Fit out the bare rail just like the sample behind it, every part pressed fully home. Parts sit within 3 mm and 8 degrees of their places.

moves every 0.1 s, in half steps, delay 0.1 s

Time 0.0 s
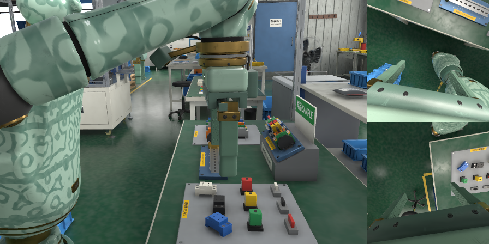C515 R511540356499600500501500600110e446508333 L458536551501600500500500400110e393484584

hold
B501503500
B504511498
B508523496
R502498505 L502502505 B512534495
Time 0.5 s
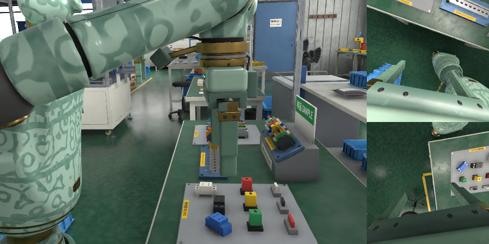C515 R512540361499600500501500600110e447508337 L461536556501600500499500400110e395484588

B516545494
B519553492
B521559491
B523562490
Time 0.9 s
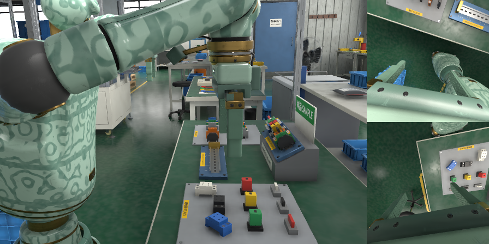C515 R518540381499600500504500600110e452508357 L471536577501600500497500400110e406484609

B524564490
B523562491
B521560491
B519554492
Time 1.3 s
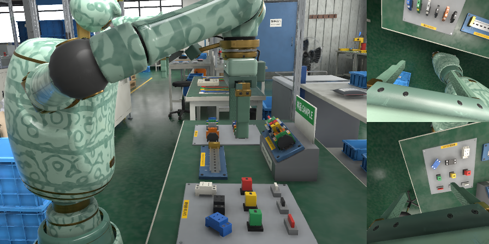C515 R525540400499600500506500600110e459508380 L483536597501600500494500400110e419484633

B516546493
B513536494
B509524496
B505513498
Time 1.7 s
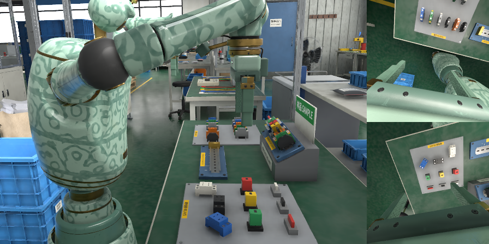C515 R529540413499600500508500600110e463508394 L491536611501600500492500400110e428484648

hold
hold
hold
hold
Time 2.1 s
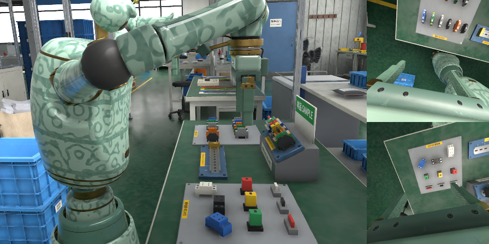C515 R530540413499600500508500600110e464508395 L491536612501600500492500400110e429484649

hold
L500500500
L501504503496502498500
L507514508492506498500
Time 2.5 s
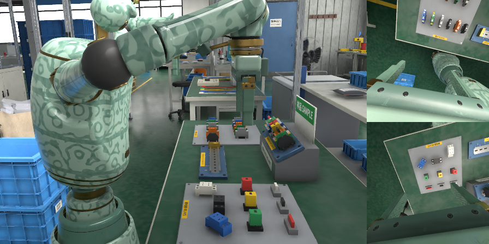C515 R530540413499600500508500600110e464508395 L491536612501600499492499400110e429485650

L514524512486510497500
L521536511483514498500
L526548507480520496500e519578533
L530558498478526495500e530594532
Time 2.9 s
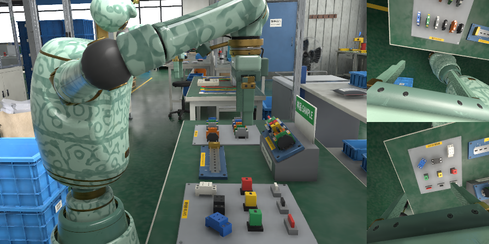C515 R530540413499600500508500600110e464508395 L495544614503599487482488402110e431498656

L540568485478532495500e546606529
L548576467480540496500e564608521
L554578447481550492500e585600507
L557576428487558491500e600592493
